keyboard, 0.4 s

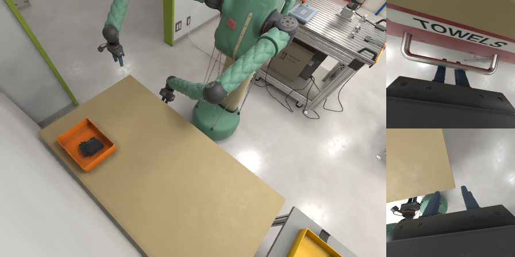R -398 961 1048, 0 100 0, -75 0 66, 50. L -102 1244 927, -31 89 -34, -76 -1 65, 21. Base. Camera 1924, 9 86 50, 99 -10 0

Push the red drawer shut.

L> d5 f1 w6 x1
